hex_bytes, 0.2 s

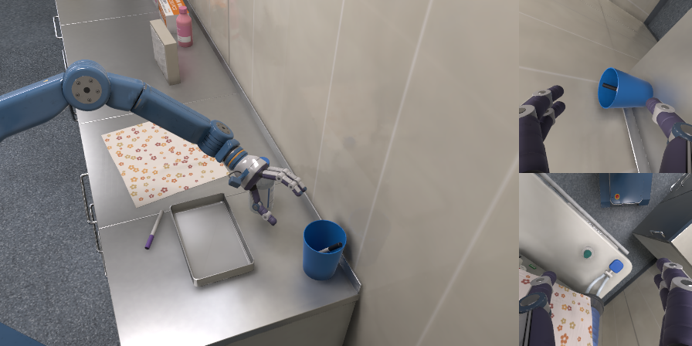R -416 690 179, 0 100 0, 41 0 91, 126, tips 0 -75 146, 12 74 147, -12 74 147. L 86 873 792, 73 38 -57, -45 89 1, 108, tips 0 63 145, 12 -62 147, -12 -62 147. Camera 1052, 2 70 72, 100 -3 0

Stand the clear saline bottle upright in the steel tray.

8008008008008008000008008008008008008008008008007F582E7CF7758439B8240800800800800800800800800800
